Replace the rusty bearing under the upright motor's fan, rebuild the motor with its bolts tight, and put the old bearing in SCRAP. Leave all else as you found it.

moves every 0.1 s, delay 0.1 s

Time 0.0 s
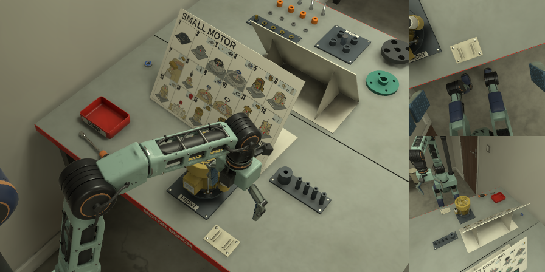C552 R524795428500600500572500431138e446717385

hold
R500498500
R500492500e500492500
R500484500e500483500
R500478500e500478500
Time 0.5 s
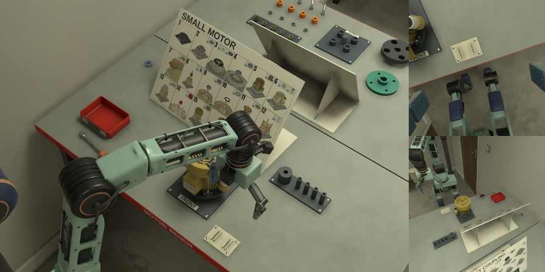C552 R524793428500600500572500431138e446716385

R500474500e500478500
R500474500e500479500
R500478500e500480500
R500480500e500480500
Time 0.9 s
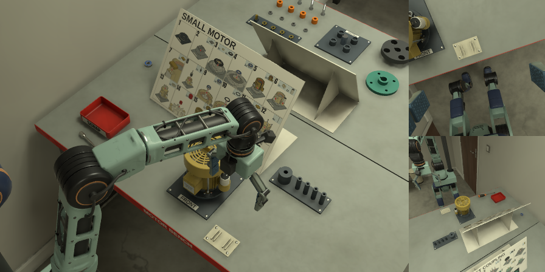C552 R524782428500600500572500431138e446707385

R500480500e500479500
R500480500e500479500
R500480500e500480500
R500483501e500480500
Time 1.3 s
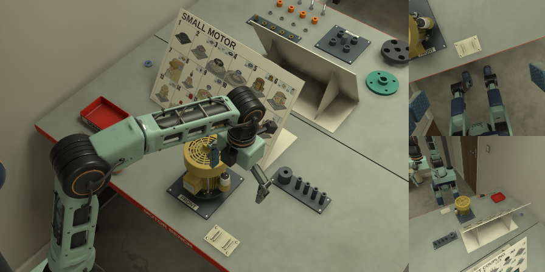C552 R524773428500600500572500431138e446698385

R500490500e501483501
hold
R500500500
hold
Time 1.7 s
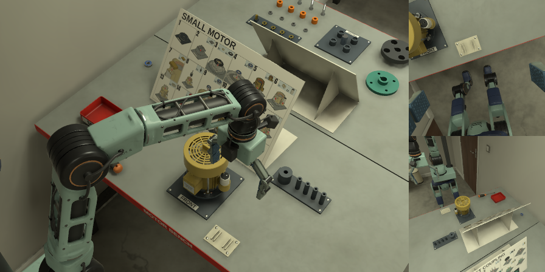C552 R524770428500600500572500431138e446691385

hold
hold
B503499500
B513494500
B528488500
